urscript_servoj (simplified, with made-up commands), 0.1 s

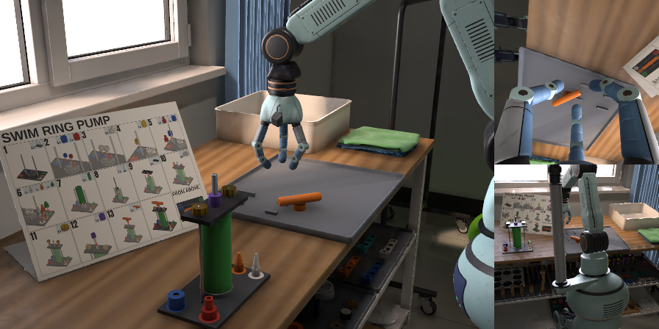R joints 2 9 106 1 54 18, 428 -15 162, 0 1 -100, 93 -36 -1, 46, tips 0 -31 146, 27 15 146, -27 16 147. Torso joints 144. Base. Camera 119 1156 565, 30 -90 -32, -95 -31 0
servoj([0.0419, 0.1531, 1.8499, 0.0240, 0.9428, 0.3114])
rq_move(172)
set_thumb([0.000, -0.031, 0.146])
set_index([0.027, 0.015, 0.146])
set_middle([-0.027, 0.016, 0.147])
set_torso([0.144])
set_base([0.000, 0.000, 0.0000])

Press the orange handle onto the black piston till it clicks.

servoj([0.1286, 0.1779, 1.8873, 0.0379, 0.8783, 0.3821])
set_base([0.000, 0.000, -0.0001])
